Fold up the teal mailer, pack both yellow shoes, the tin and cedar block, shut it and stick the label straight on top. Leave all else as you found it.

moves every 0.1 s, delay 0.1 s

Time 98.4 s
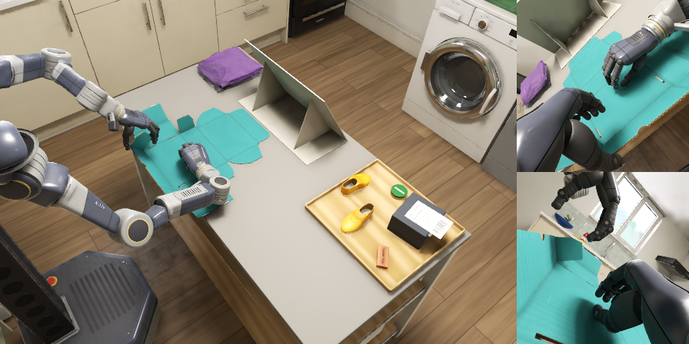C550 R437771495463570561463429560012t515535623i521562626m504562626r488562622l472564609e417732399 L404754492491599496412490454071t515496625i521411626m504411626r488410622l472408608e333711540

L505531504e493509496
Rt499471503 L509525508e497506497
L513519511e500503498
L515515512e502502498
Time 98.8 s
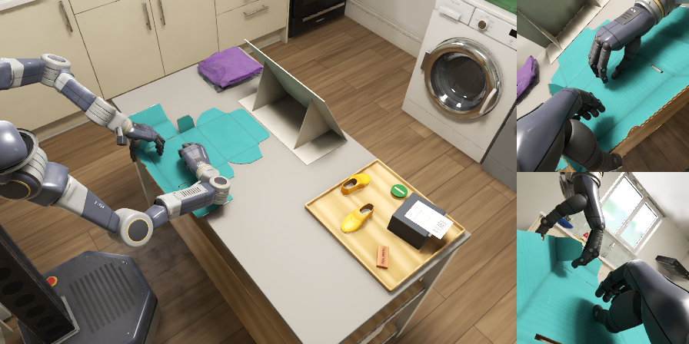C550 R436771495463570561463429560012t515535623i521562626m504562626r488562622l472564609e417732399 L407767494490599496412490454071t515496625i521411626m504411625r488410622l472408608e332713539

Rt499470503 L515512511e503501499
L513510509t500498500e504500499
Rt499471503 L508509507
L504510504
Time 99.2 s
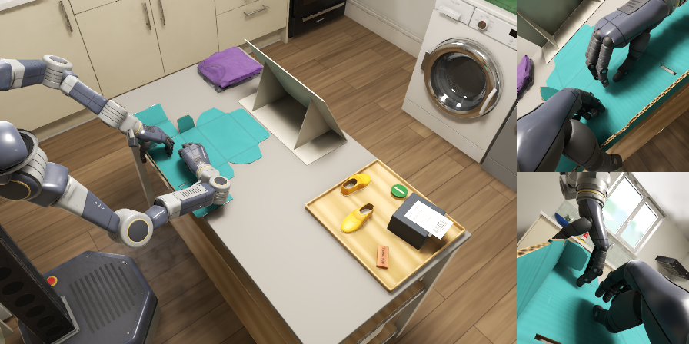C550 R436771495463570561463429560012t515535623i521562626m504562626r488562622l472564609e417732399 L413771498491599496412490454071t515497624i521411626m504411625r488410622l472408608e333714538

L501512502t500498500
L499516502i501498500m500497500
Rt501472504 L498516501i501496500
Li501495500m500495501
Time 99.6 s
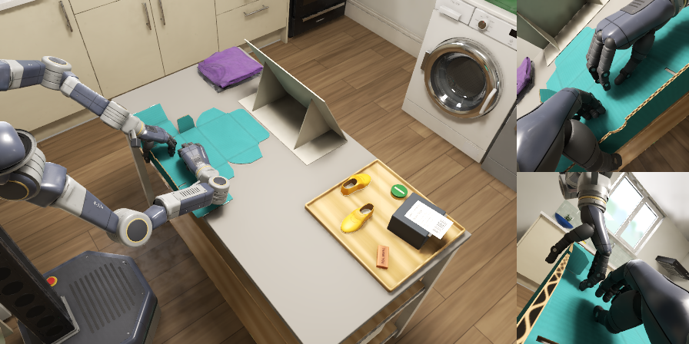C550 R436771494464570561463429560013t513534623i521562626m504562626r488562622l472564609e417732399 L414772498494600497412493454067t515496624i520415625m504414625r488410622l472408608e332715538

Rt502473504 L498515501i501494500m500494501
Rt502473503 L498515501498500505500t499499500i501493500
Lm500493501
R497511503t503472502 Li502492501m499492502
R499500500e500500494 Li502491501
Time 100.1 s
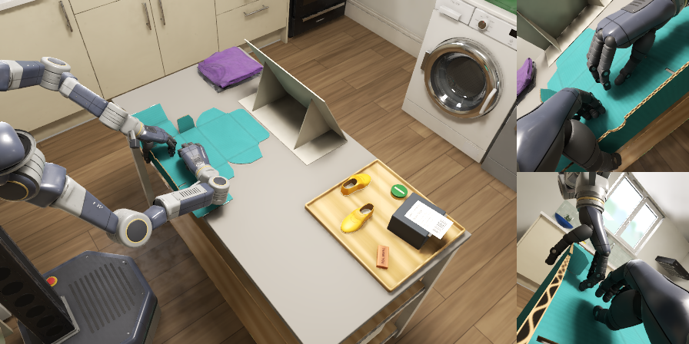C550 R436771494464570561463429560012t513535624i521562626m504562626r488562622l472564609e417732399 L414772498495600497412494454066t515495624i520414625m504414624r488410622l472408608e332715538

R501487496498500501500e500501486 Li502490501m499491502
R508477486493505504500e496503475 Lm499491501
R514473478487511507500t501488500e492503468 Li502489499m499490501
R518471473483515509500t499512500e492500466 Lt501500500i502487499
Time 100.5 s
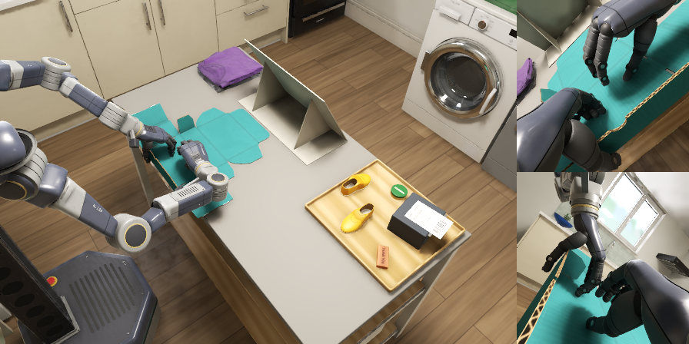C550 R438764490464574557469433567038t516509626i521562626m504562626r488562622l472564609e416733390 L414772499496600497411495454067t515495624i521415626m504412625r488410622l472408608e332715538

R518472471480517510500t499521499e495497467 Lt500501500
R519472471479518511500t499521498e500493469 Li502486499m500492501
R519474473480517511500e505489473 Li502485498m500492501
R513484482487511507500t500506499e505491484 Li503485498
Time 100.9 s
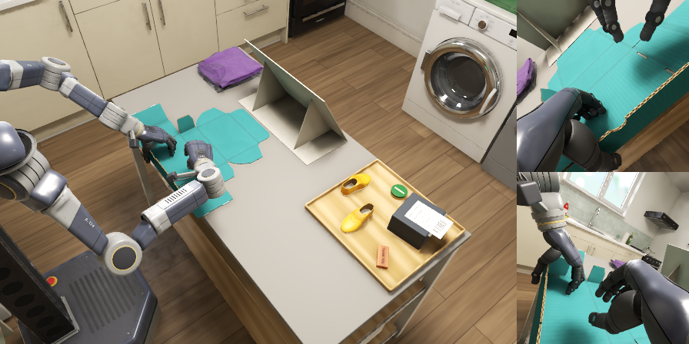C550 R446751477466584543497453588018t515529625i521562626m504562626r488562622l472564609e416730376 L414772498496600497412495454069t515496624i521414626m504410625r488410622l472408608e332715538

Re502496494 Li503485498
L499515501i502487498
Lt500499500
Li500493499
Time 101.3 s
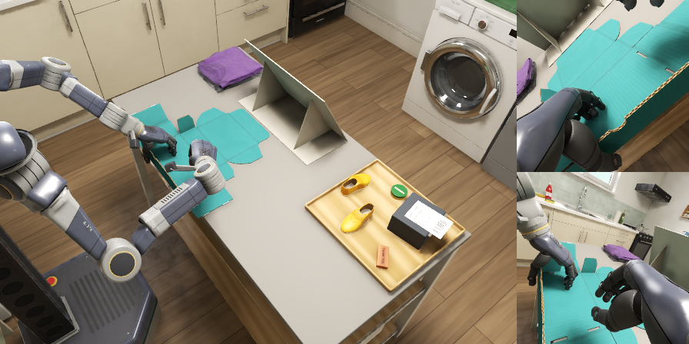C550 R448749473465585539505460592015t515532625i521562626m504562626r488562622l472564609e416729375 L414772499495600497412495454074t515497624i523404624m504411624r488410622l472408608e332715538

Li499499500m501491503
R501501501 Li499502501m501490504
R502502502 Li498504501m501489504
Lt500499501i498506502
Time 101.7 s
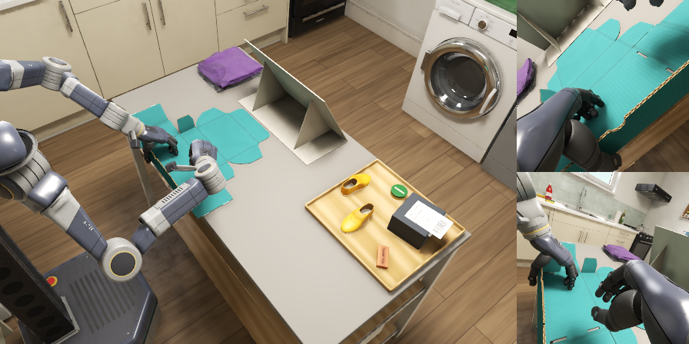C550 R448749474465585539505460592014t515532625i521562626m504562626r488562622l472564609e416729375 L415772499495600497412494454075t515496624i523401624m504413624r488410622l472408608e332715538

Li498507501
R501500500 Li498508501m501487504
Lt501497501i498503501m500496503r500504500l500504501
Ri500501500 Lt501492500i499504501m500501501
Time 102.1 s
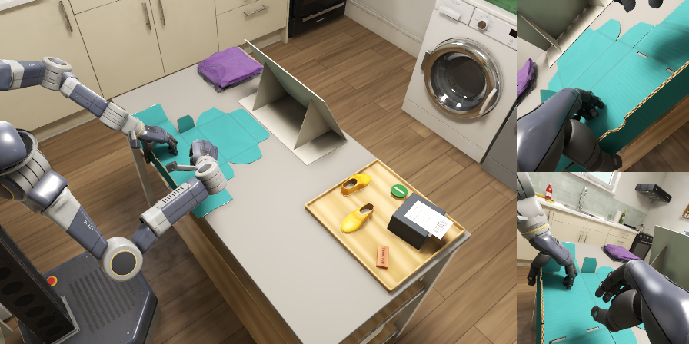C550 R448749474465585539505460592014t515532625i521562626m504562626r488562622l472564609e416729375 L415772499496600498412495454074t515497625i521405625m504413625r488410622l472409608e332715538

Rt499493501i499509502m500496497r500498499l501499500 Lt501486500i500506501m500503500
Rt499479502i498524502m501484481r501486489l503492497 Lt501485500i500507501m500504500
Rt500465500i496534500m501482464r502478471l506480484
Rt501467498i495533496m501487460r502482456l507474464
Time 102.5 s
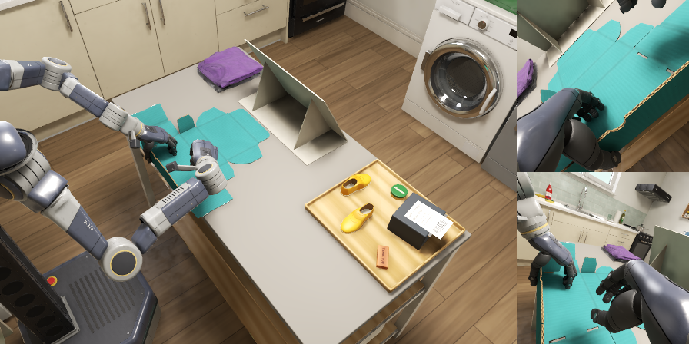C550 R448749474465585539505460592029t514520626i520577628m506550614r488553615l474559608e416729375 L415772499496600497411495454067t515492625i520406626m504413625r488413622l472412609e332715538

Rt501474496i497522495m500498471r501493459l504484460
Ri497511497m501501485r500500475l501495468
Ri499504499m501500494r500500493
Rm501500496r500500498
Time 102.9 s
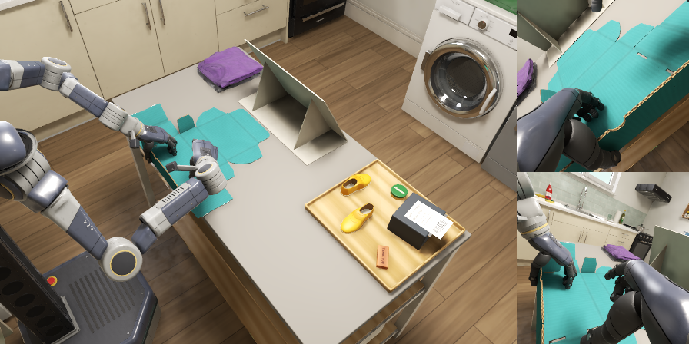C550 R448749474465585539505460592071t515489623i516606623m506544577r490540569l479538563e416729375 L415772499496600497411495454067t515491625i520405626m503413624r488413622l472412609e331715538

Rr500500498l500501498 Lt500492500i500506501
Rr500501497 Lt500496500i501504501m501502501
Rr500500498 Lt500498500i501502501
Rr500500499 Lt500499500i501502500m501501501
Lt500501500i500501500
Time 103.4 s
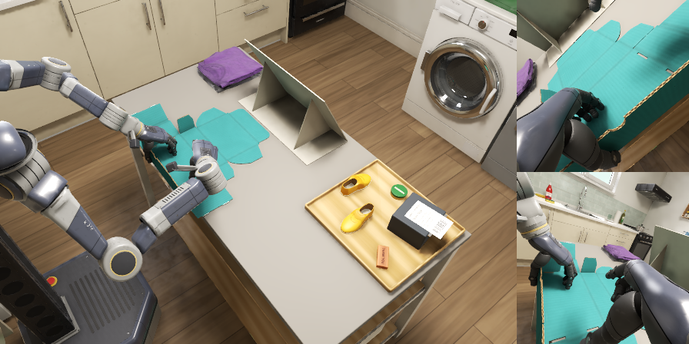C550 R448749474465585539505460592072t515488623i515606624m506544574r490540566l479539560e416729375 L415772499496600497412495454068t515493625i521406626m504414625r488413622l472412609e331715538

Lt500501500
Lt500501500i500499500m500500501
Lt500501500
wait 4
Lt500501500m500499501
hold
hold
Lt500499500
Lt500497500i501500500
Lm501500501
hold
hold
Lt500500501i500499501m500499501
hold
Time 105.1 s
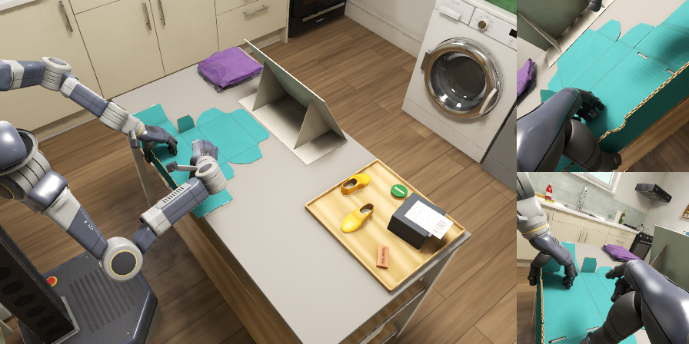C550 R448749474465585539505460592072t515488623i515606624m506544574r490540566l479539560e416729375 L415772499496600497412495454070t515495624i521406625m504414624r488413622l472412609e332715538

hold
Lt500497500i501500500
Lt500492500i500503501m501502501
Lt500487500i500506501m501503501
Lt500488500
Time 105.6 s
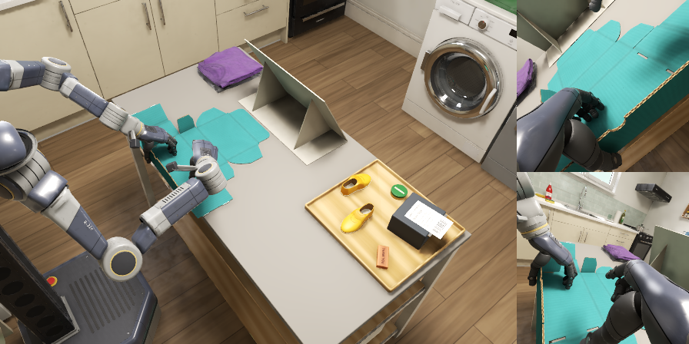C550 R448749474465585539505460592072t515488623i515606624m506544574r490540566l479539560e416729375 L415772499496600497411495454069t515493625i520406626m504414625r488413622l472412609e332715538

Lt500493500i500504500m500502500
Lt500497500i500502500m500501500
Lt500499500i501501500
Lt500501500m501500501
Li501500500
Lt500501500
Lt500501500
Rt500502501i500499500 Lt500501500i500499501
R497502497499502504500t500515502i500491502
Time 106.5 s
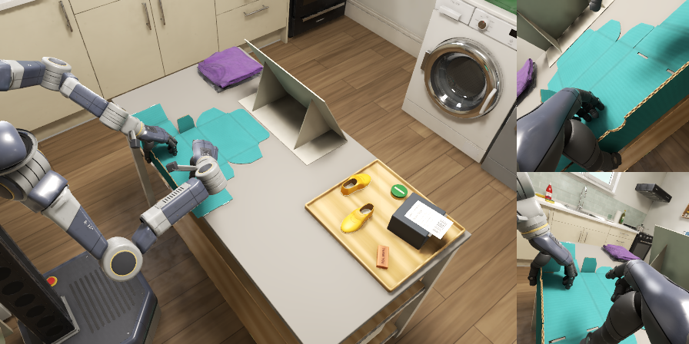C550 R448749474465585539505460592072t515488623i515606624m506544574r490540566l479539560e416729375 L415772499496600497412495454070t515495624i521406625m504414624r488413622l472412609e332715538

R491504490497504509500t500517499i500489501 Lm500499501
R487506485496504513500i500484497
R487507484496504514500t500509493i500487493 Lt500499501
R487507484496505514500t500510486i500486483 Lt500497500i501500500m500500501
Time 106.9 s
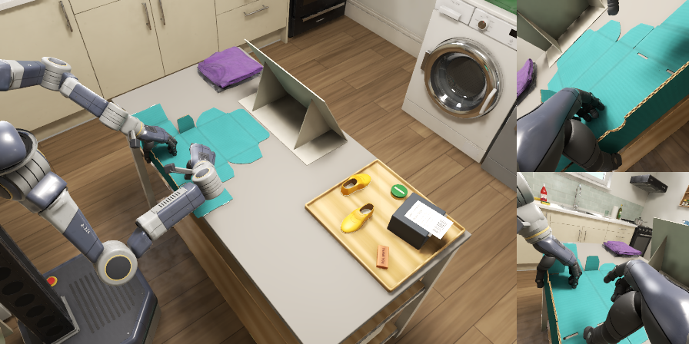C550 R444751469455581537515465593047t515505622i515589623m506544574r490540566l479539560e411732372 L415772499496600497411495454071t515496624i520406626m504414625r488413622l472412609e332715538

R486506484496505513500t501511491i500492495e484506490 Lt500496500i501501500
R486506485496505513500t500510498i501490498m500500498r500501498l500500498 Lt500492500i501503500m501502500
R487507485496505514500t500501496i501498495m499500500r500500499l501500500 Lt500492500
R489509488496503511500t499503496i500497497m500500499l500500499 Lt500496501i500502501m500501501
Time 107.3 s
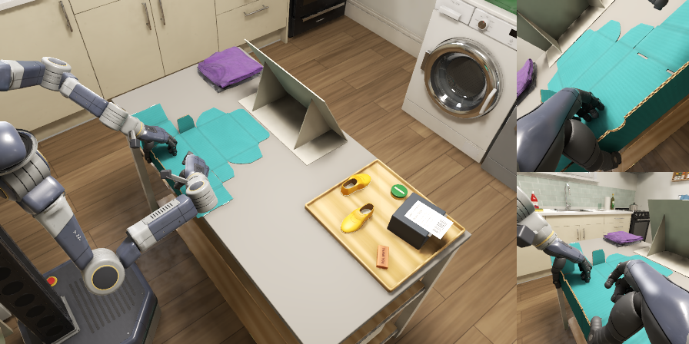C550 R437753462443573537528475593028t516517614i516576615m506544573r490540565l478539559e403735369 L415772499496600497411495454068t515493624i520406625m504414624r488413622l472412609e332715538

R492510493497502507500t500509493i501493496m500500498r500500498l500500498 Lt500499500i500501501m500500501
R495513499498501504500t499498500i499502500m500500501r500500501l500500501 Lt499500500
R498515503t500502501i500497497m500500499r500500499l501500499 Lt500501500i501500500
R500516505t501496498i500504497m500500502r500500502l500500502 Lt500501500
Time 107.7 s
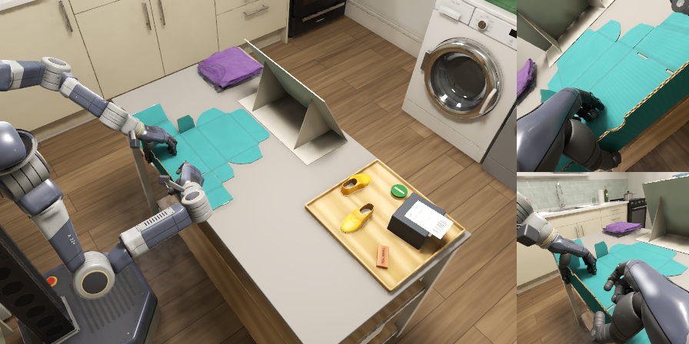C550 R433758459437569536533482592023t515520609i516574610m506544573r490540565l478539559e399737369 L415772499496600497411495454069t515493624i520406626m504414625r488413622l472412609e332715538

R500517505t501497498i500504498l500500501 Lt500501500
R500517505t500496498 Lt500501500i501499500
R499516506 Lm500499501
R505512506 Lt500501500
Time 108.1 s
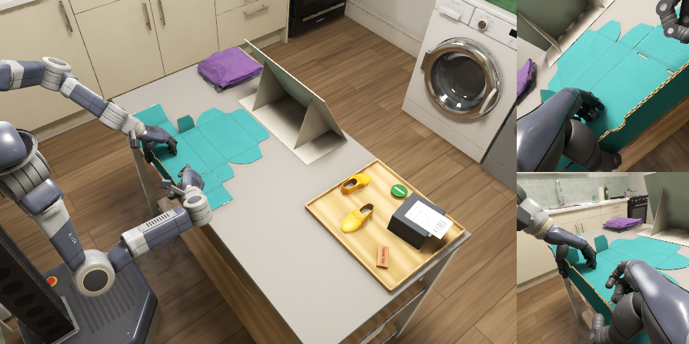C550 R433765461437569536533482593029t516517607i516578608m506544574r490540566l478539560e398738371 L415772499496600497411495454071t515495624i520406625m504414624r488413622l472412609e332715538

R513507507
R518503510e522491504
R518501515e524490506 Lt500499500m500500501
R516500518 Lt500498500
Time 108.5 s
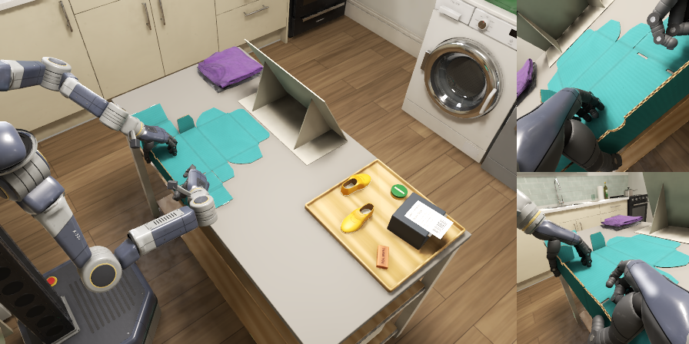C550 R438767465437569536533482593031t516516607i516578608m506544574r490540566l478539560e407735374 L415772499496600497411495454072t515496624i520406625m504414624r488413622l472412609e332715538

R512501521 Li501500500
R506501523t500501499
R500501525
R495501524 Lt500500501i501499500
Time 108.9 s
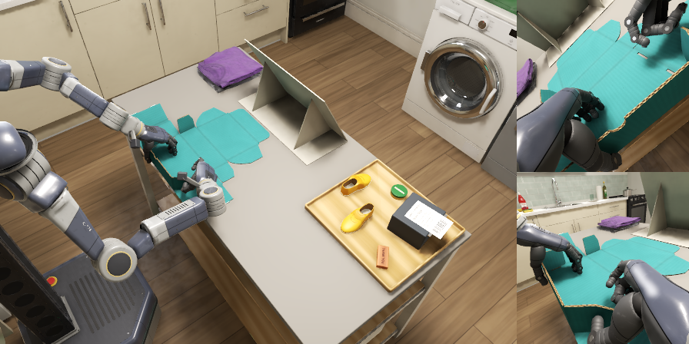C550 R442767474437569536533482593031t516515607i516578608m506544574r490540566l478539560e413733379 L415772499496600497411495454070t515495624i520406625m504414624r488413622l472412609e332715538

R489501522
R484501518 Lm500499501
R481501514e494504501 Lt500497500
R479502510e491505498 Lt500492500i500502501m500501501
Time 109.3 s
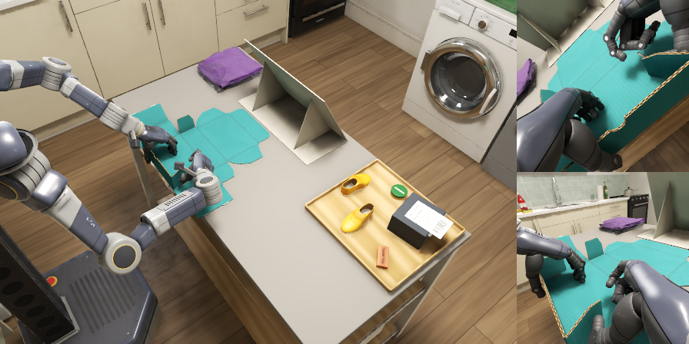C550 R437768482437569536533482593030t516516607i516578608m506544574r490540566l478539560e412734382 L415772499496600497411495454073t515497625i521406625m504414624r488413622l472412609e332715538

R478502506 Lt500488500i500505502m500502501
R483502503
R492501501 Lt500496500i501503501
R494502500500500501500 Lt500499500i501501500m501501500
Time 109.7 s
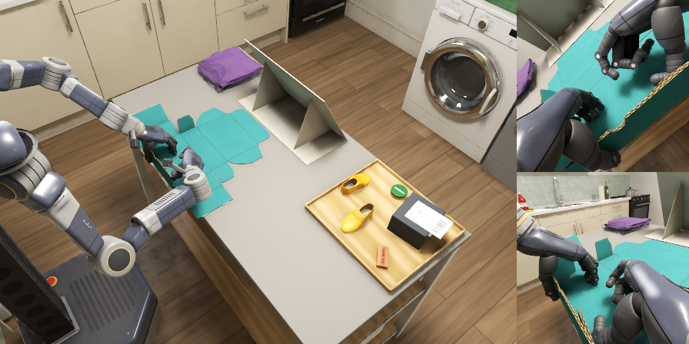C550 R430768484437569536533481593028t512518606i516578608m506544574r490540566l478539560e408736381 L415772499496600497411495454068t515492625i520406626m503414625r488413622l472412609e331715538

Rt505497500 Lt501500500m501500500
R496502501 Lt500501500i501499500
R500491504t506497501 Lm500499501
R507472508t507497501
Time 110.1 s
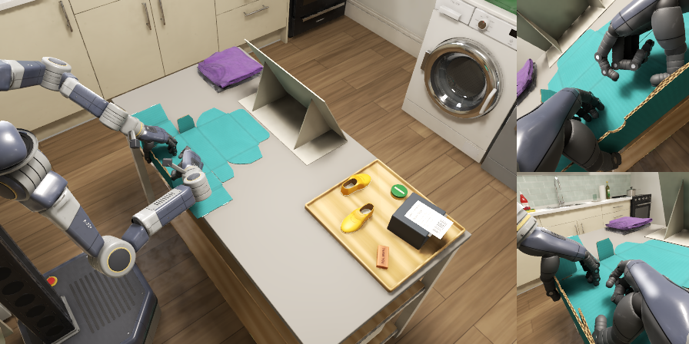C550 R430767484437569536532482593029t512517606i516578608m506544574r490540566l478539560e409735381 L415772499497600497411496454070t515495624i520406625m504414624r488413622l472412609e331715538

R517466506499498495500 Lt500500501
R525473499497492486500t504498500e534476501
R530481493495487479500t499500500
R532486490494485476500t497501500 Lt500497500m500500501
